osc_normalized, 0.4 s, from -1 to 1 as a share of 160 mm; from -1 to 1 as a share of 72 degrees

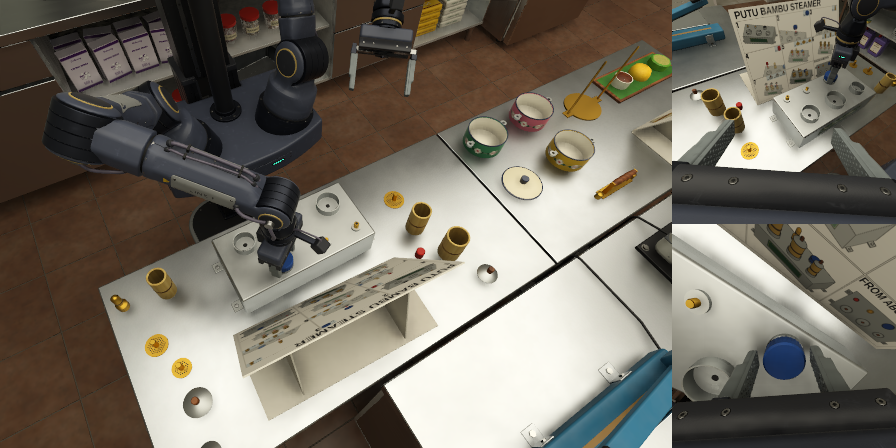R 500 -88 111, -1 0 -100, 61 -79 0, 57. L 323 251 303, 65 -49 -58, -59 -80 1, 110. Base. Camera 861 -230 918, -41 31 -86, 52 85 6

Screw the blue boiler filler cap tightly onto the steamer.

[0.001, 0.000, 0.001, 0.000, 0.001, -0.006, 0.38, 0.000, 0.000, 0.000, 0.000, 0.000, 0.000, -1.00, 0.000, 0.000, 0.000]
